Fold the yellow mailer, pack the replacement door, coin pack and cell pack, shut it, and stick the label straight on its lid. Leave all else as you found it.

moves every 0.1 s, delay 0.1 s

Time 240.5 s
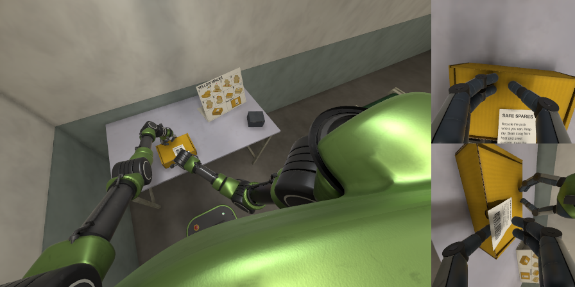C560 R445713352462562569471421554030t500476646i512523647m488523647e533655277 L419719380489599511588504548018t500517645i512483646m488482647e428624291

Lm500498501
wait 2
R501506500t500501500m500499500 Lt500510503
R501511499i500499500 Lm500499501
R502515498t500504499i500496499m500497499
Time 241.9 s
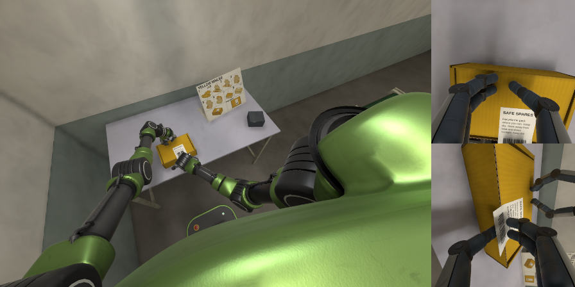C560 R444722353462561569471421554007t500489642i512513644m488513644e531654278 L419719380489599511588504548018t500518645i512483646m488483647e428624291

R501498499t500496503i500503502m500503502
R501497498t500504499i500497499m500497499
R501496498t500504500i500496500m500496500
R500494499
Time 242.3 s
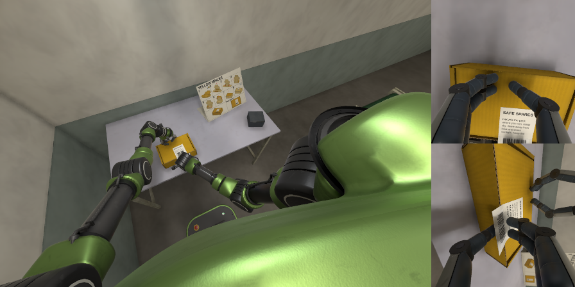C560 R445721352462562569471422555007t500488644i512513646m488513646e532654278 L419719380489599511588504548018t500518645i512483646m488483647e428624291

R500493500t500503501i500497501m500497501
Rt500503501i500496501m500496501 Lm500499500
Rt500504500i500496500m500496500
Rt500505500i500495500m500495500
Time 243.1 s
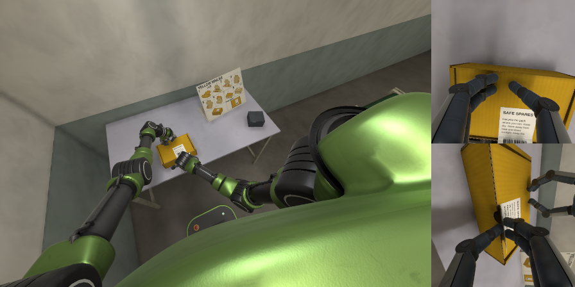C560 R445719352462562569471422555000t500493645i512507647m488508647e532655278 L419719380489599511588504548018t500518645i512483646m488483647e428624291

hold
Lm500500501
Ri500491496 Lt500510503
R500496501501500501500m500491496
R499490502504500502500t500511495 Lt500510504
R498485505505501502500
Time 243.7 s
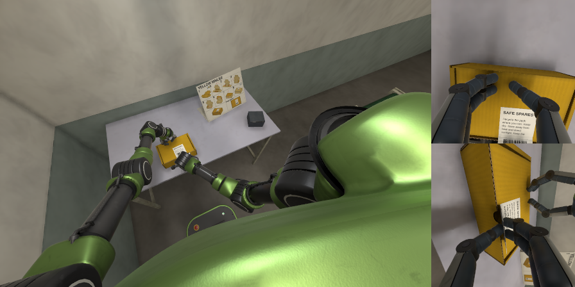C560 R445719352462562569471421554000t500494645i512507646m488507646e533655278 L419719380489599511588504548018t500518645i512483646m488483647e428624291

R497482507506501503500
R496482509507500503500 Lt500510503m500500499
R495482509507500503500
R496484508506500503500 L500502494499501501500
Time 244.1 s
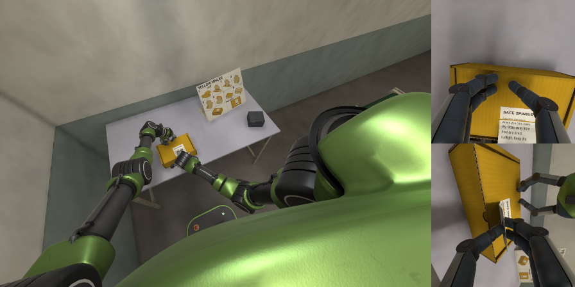C560 R444713354461556573474417550000t500494645i512507646m488507646e533655277 L419718380489599511588504548018t500518646i512483646m488483647e428624291

R497485506 L498490491500502501500
R498486503503500502500 L494479487501505502500
R499486501503500501500 L485475478503510504500
R499486500504500501500 L475474469505515505500t500496498
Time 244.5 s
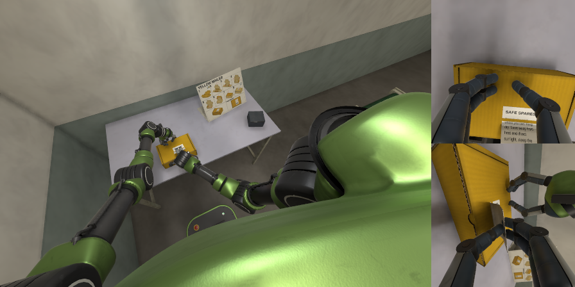C560 R442708356459551576476414546000t500494645i512507646m488507646e534655275 L418715377489599512589504545027t500527649i512483646m488483646e430632281

R498486501503500502500 L467480461507519506500t500492497
R496487503503500502500 L464484460507520506500t500492497
R488491511 L467490464505515505500t500495498
R480495519501500500500 L471495468
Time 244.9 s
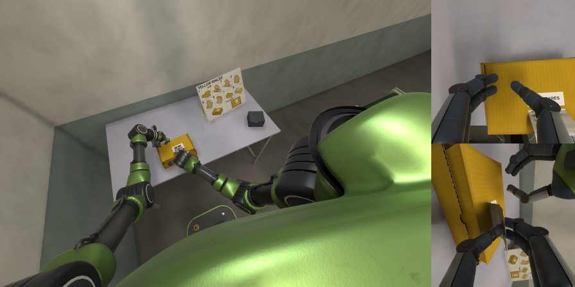C560 R441704357458548577478412542000t500494645i512507646m488507646e534655276 L408709367486597522596508527020t500520646i512483646m488483646e428642268

R474498525 L475498472
R473499525499500499500 L479500475
R480498518 L485500482
R489498509499500500500
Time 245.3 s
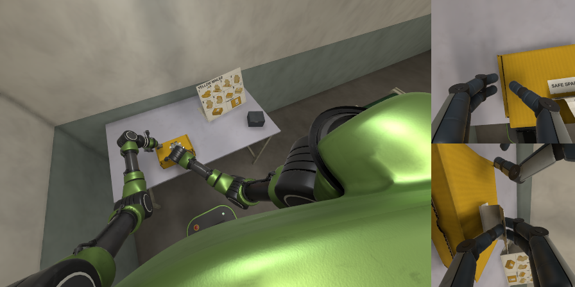C560 R435703363459548577477412542000t500494645i512507647m488507646e526653281 L401708359486596524597509523019t500519645i512483646m488483646e428644263

hold
hold
hold
hold
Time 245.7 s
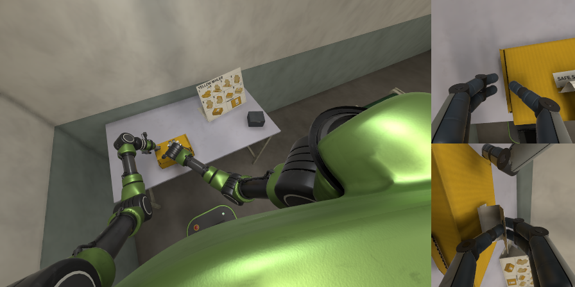C560 R432703366459549577477413543000t500494645i512507647m488507646e523652284 L399708356486596523597509523019t500519645i512483646m488483646e427645261

hold
hold
L501499500
hold
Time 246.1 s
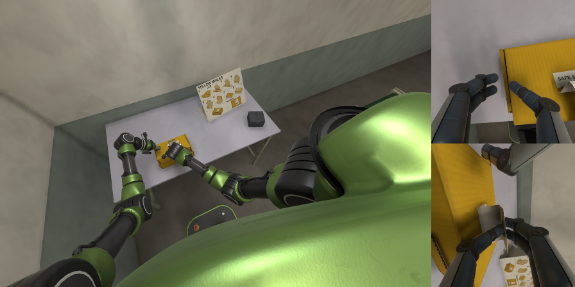C560 R432703366459549577477413543000t500494645i512507647m488507646e523652283 L399708356486596523597509523019t500519645i512483646m488483646e427645261

hold
R494503497500501500500
R488507495499503499500
R488513491t500510495i500490495
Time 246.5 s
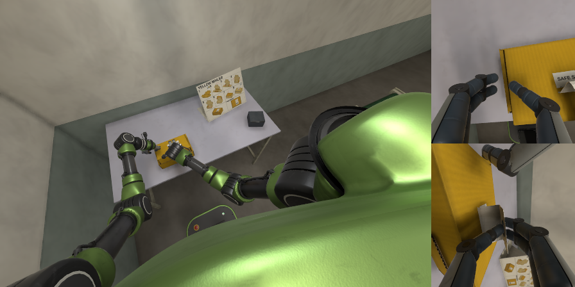C560 R431704366459549577478413543000t500494645i512507647m488507646e521651284 L399708356486596523597509523019t500519645i512483646m488483646e427645262

R494518487
R501522486498501499500
R505523485495500498500
R507523488491500496500
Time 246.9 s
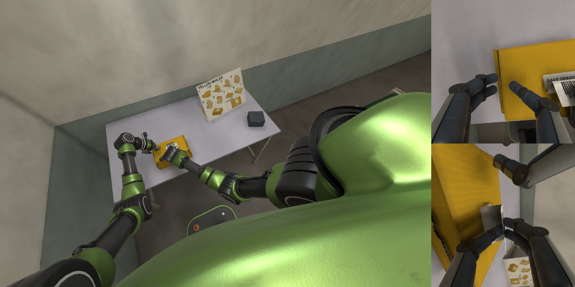C560 R429709362462550577478414545000t500494645i512507646m488507646e520651284 L399708356486596523597509523019t500519645i512483646m488483646e428645261

R506522490488500494500
R504515494490500495500
hold
hold
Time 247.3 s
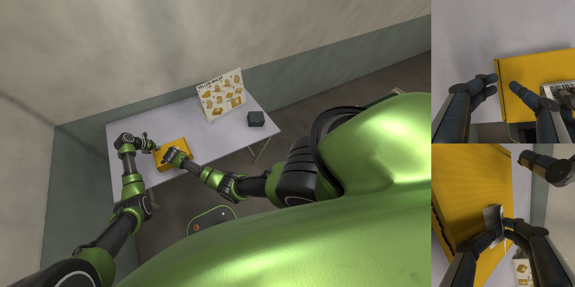C560 R430716360464560572474420553000t500494645i512507646m488507646e518650285 L399708356486596523597509523019t500519645i512483646m488483646e427645262

hold
hold
L503500499505514500500
R501500499 L505502500510528500500
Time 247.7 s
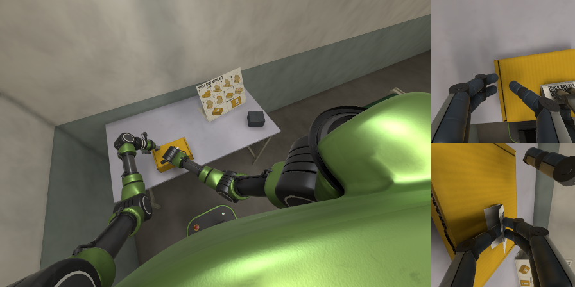C560 R430717359465562571473421555000t500494645i512507646m488507646e518650286 L399708356486596523597509523019t500519645i512483646m488483646e427645261

R501500499 L506504500514539500500
L507504500516543499500
L507504501516544499500
L507503501516545499500
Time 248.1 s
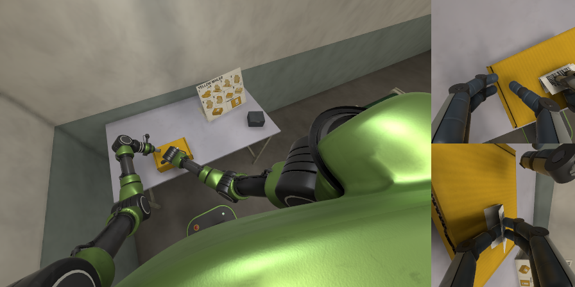C560 R430717359465562571473421555000t500494645i512507646m488507646e518650286 L400709357496592538599509489019t500519645i512483646m488483646e425644262

L507503501516545499500
L508504502515544499500
L514512506513538500500
L520519509510529500500
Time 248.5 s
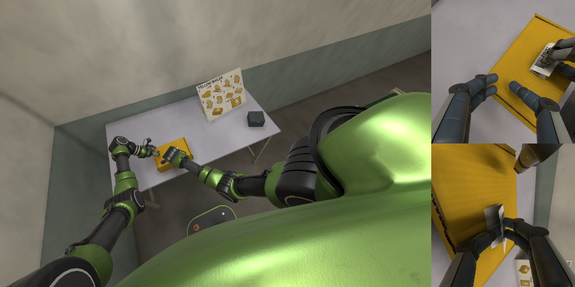C560 R430717359465562571473421555000t500494645i512507646m488507646e518650286 L403711358523583551579515440019t500519645i512483646m488483646e418638269

L519521508506518500500
L513518504503509500500
L506515500
R501498499 L503513498
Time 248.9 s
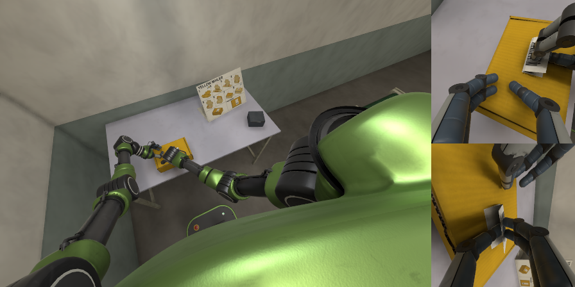C560 R430717359465562571473421555000t500494645i512507646m488507646e518650285 L408717360533579551565519427019t500519645i512483646m488483646e416632276

R501493499499500500500 L501509498
R501487499498500499500 Lm500499501
R502483498497500499500 Lt500497499i500503499m500502500
R503482496496500498500 Lt500494498i500505498m500505499
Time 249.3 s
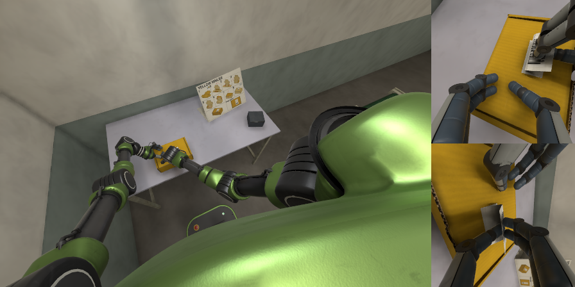C560 R430715359465562570473422556000t500494645i512507646m488507646e517650287 L408719362534579552565520426018t500518645i512483646m488483646e413628281

R504482493494500497500 Lt500491497i500508497m500507498
R506483490492500496500 L502507496i500506498
R507484487490500495500 Lt500497499i500503499m500504500
R507486486488500494500 Lt500508503i500493502m500496504
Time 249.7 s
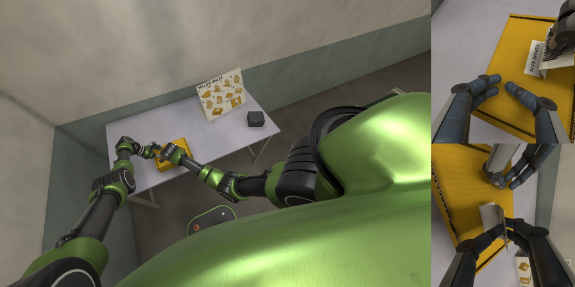C560 R432709356467568565470427561000t500494645i512507646m488507646e518650286 L407719362533579552564521426004t500510642i512490644m488487643e414628281

R507489486486500493500 Lm500495505
R506493488485500493500 Lm500494505
R504497492489500494500t500509496m500490495 Li500497501m500494505
Lt500504502i500499501
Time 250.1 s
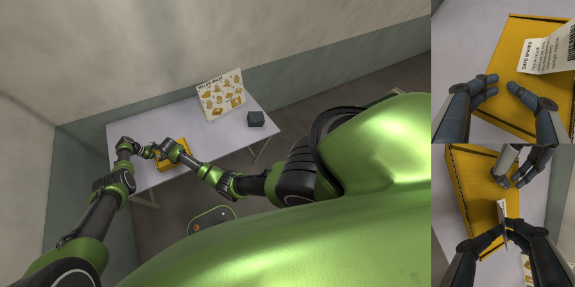C560 R433706352472578556465437570000t500494644i512507646m488507646e516649288 L407719362533579552564521426013t500515644i512484646m488486645e414628281

Lt500505502m500493505
Lt500505502
Lt500505502m500491505
Lt500505502
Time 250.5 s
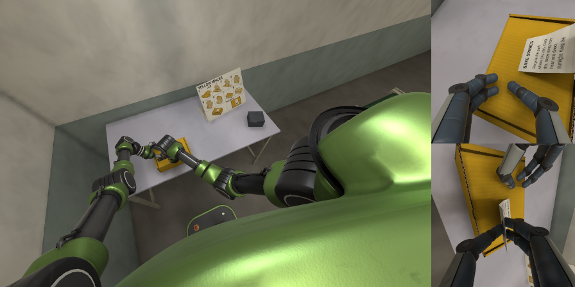C560 R434706351475582552463442573000t500494645i512507646m488507646e515648289 L407719362533579552564521426015t500516645i512483647m488486645e414628281

R500499500 Lt500505502m500490505
R500496500501500501500 Lt500506502m500489505
R500494501
R501493501502501501500 Lt500507502m500488505
R501493501502501501500 Lm500487505
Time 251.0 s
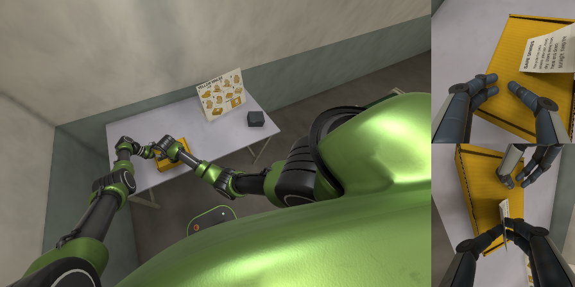C560 R434705351474581552464442573000t500494645i512507646m488507646e515649289 L407718362533579552564521426015t500516645i512483647m488486646e414628281

R501493501 Lm500486505
R500493501502500501500 Lt500507502
R500493501502500501500 Lt500508502m500485505
R500493501502500501500
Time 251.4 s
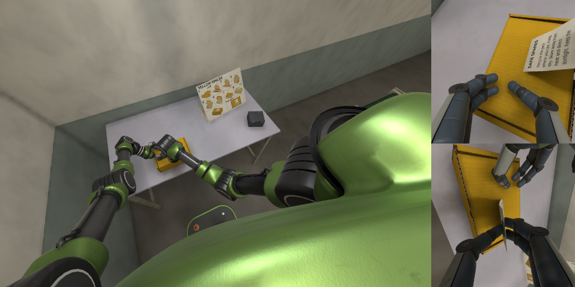C560 R434703352474580554465440572000t500494645i512507646m488507646e516649288 L407718362533579552564521426015t500517645i512483647m488486646e414628281

R500492501502500501500 Lm500484505
R500492501502500501500 Lt500508502m500483505
R500493501502500501500 Lt500509502
R500493501502500501500 Lm500482505
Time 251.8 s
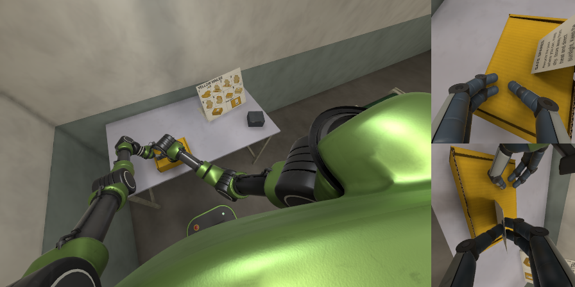C560 R434700352472578556466438570000t500494645i512507646m488507646e517649288 L407718362533579552564521426016t500517645i512483647m488486646e414628281

R500493501502500501500
R500493501502500501500 Lt500509503m500482505
R500493501502500501500 Lm500482505
R500492501502501501500 Lm500481505
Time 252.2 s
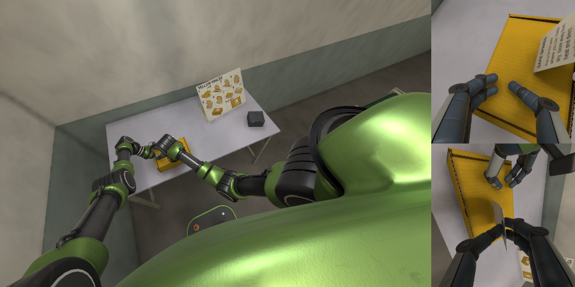C560 R434698352472577558466436569000t500494645i512507646m488507646e517650287 L407718362534579552564521426017t500517645i512483647m488485646e413628281

R500492501502501501500
R500493501502500501500 Lm500481505
R500494501502500501500 Lt500510503
Lm500481505
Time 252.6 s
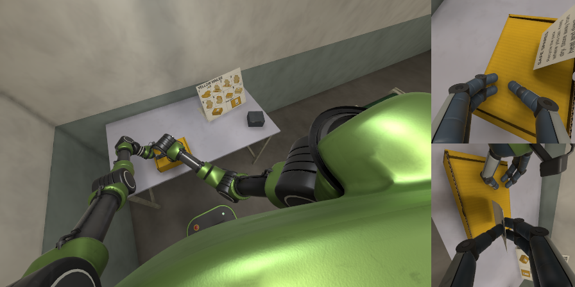C560 R434695352471575559468434568000t500494645i512507646m488507646e518650287 L407718362534579552564521426017t500517645i512483647m488484646e413628281

hold
Lt500511503
hold
hold
R495503503508500504500
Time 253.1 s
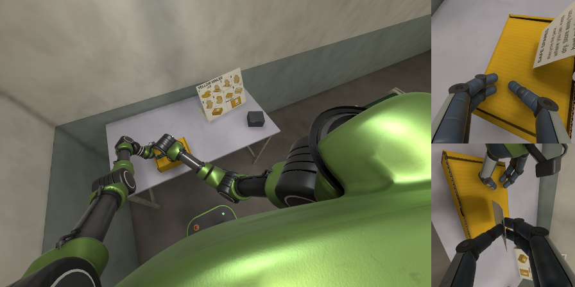C560 R434694353471574560468433567000t500494645i512507646m488507646e518650286 L407718362534579552565521426018t500517646i512483647m488482647e413628281

R489507506517500508500
R484511508523500511500 Lt500511502
R482512509526500512500 Lm500484504
R484519509525499512500 Lt500512502
